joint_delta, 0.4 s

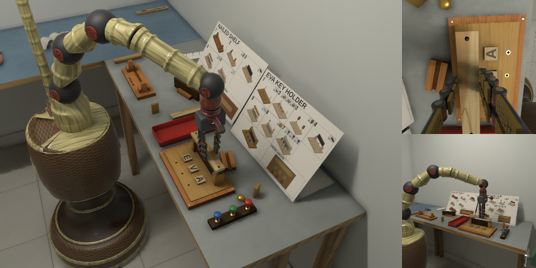R joints 53 22 22 65 0 71 -144, 433 -546 122, 0 0 -100, -100 -1 0, 35. Torso joints 99. Base. Camera 14 -1397 1073, 30 67 -68, 91 -42 0

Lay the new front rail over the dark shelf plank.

R500504505502501490500465 B500500500
